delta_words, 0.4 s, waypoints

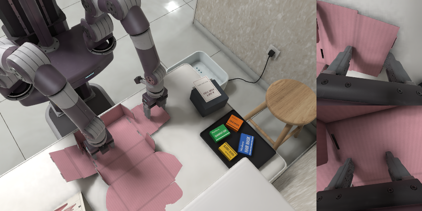R -196 1042 367, 0 100 0, 79 0 61, 70. L 10 1033 544, 1 99 -13, 76 8 64, 72. Base. Camera 1754, 2 88 48, 100 -2 0

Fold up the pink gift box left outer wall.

R down 10 tipaway 0 open 1 L left 6 up 31 near 5 tipnear 4 cw 1 tipleft 6 close 2 B500500500
